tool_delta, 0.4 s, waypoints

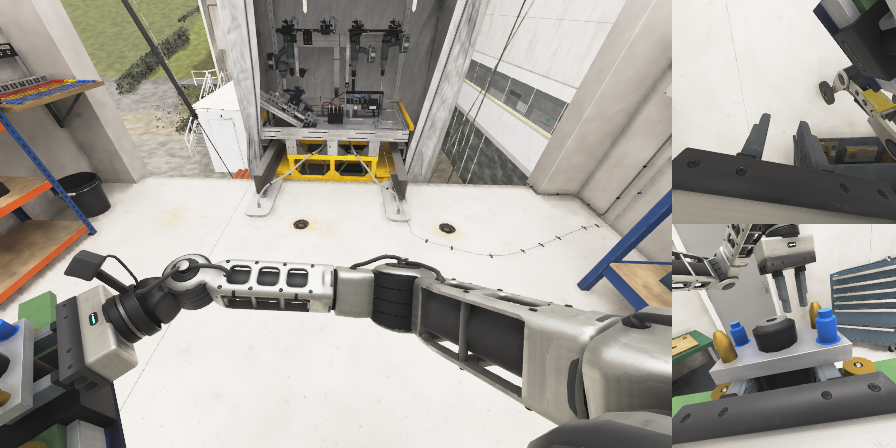R -353 299 84, -75 3 -66, -66 1 75, 53. L -494 277 2, 1 100 -1, 95 -1 -31, 36. Base. Head -20 40. Camera 1255, 0 65 76, 100 0 0

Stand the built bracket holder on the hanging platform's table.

R514498499500501500490 L500502499500500500500 B500500399
